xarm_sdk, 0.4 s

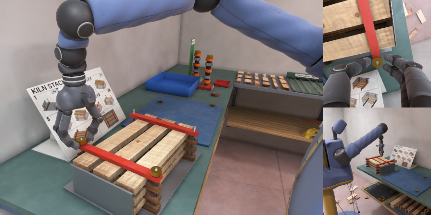R 740 296 1009, 0 -1 -100, 13 99 -1, 33, tips 0 -28 176, 15 27 178, -15 27 178. Base. Camera 193 617 1372, 55 -74 -39, -79 -61 5
arm.set_servo_cartesian([739.5, 295.8, 1008.6, -179.4, 0.2, 172.5])
arm.set_gripper_position(182)
arm.move_thumb(0.0, -28.2, 176.5)
arm.move_index(15.2, 26.9, 178.0)
arm.move_middle(-15.2, 26.8, 178.2)
base.move(0.0, 0.0, 0.0)

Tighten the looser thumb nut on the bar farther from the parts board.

arm.set_servo_cartesian([742.0, 295.2, 1009.0, -179.9, 0.0, 207.0])
arm.set_gripper_position(128)
arm.move_thumb(0.0, -23.2, 176.5)
arm.move_index(15.2, 21.8, 178.0)
arm.move_middle(-15.2, 22.3, 178.2)
base.move(-0.1, 0.0, 0.0)
